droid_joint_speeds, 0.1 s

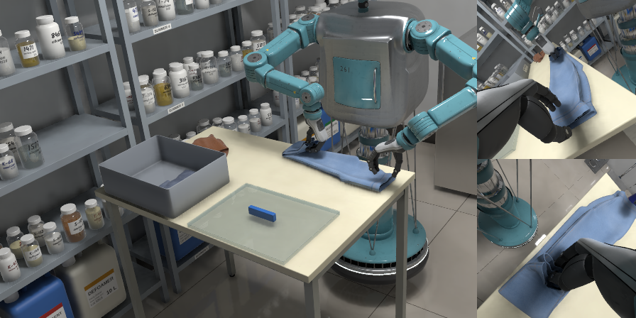R joints 83 18 -100 103 73 -81 -1, 373 -72 43, -1 -62 -78, 1 78 -62, 0, tips 15 44 122, 20 56 125, 4 53 124. L joints 67 64 -79 92 119 -56 -76, 447 276 57, 1 -9 -100, -8 99 -9, 45, tips 15 -17 124, 21 -77 125, 4 -77 126. Torso joints 301. Base. Camera 1941 1020 953, -66 -61 -44, -63 76 -12

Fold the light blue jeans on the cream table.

[-0.01, -0.16, -0.03, -0.19, 0.04, -0.11, 0.01, 1.00, 0.000, 0.000, 0.000, 0.000, 0.000, 0.000, 0.000, 0.000, 0.000, -0.04, -0.09, 0.04, -0.17, 0.12, -0.24, -0.31, 0.53, 0.000, 0.000, 0.000, 0.000, 0.000, 0.000, 0.000, 0.000, 0.000, 0.000, 0.000, 0.000, 0.00]
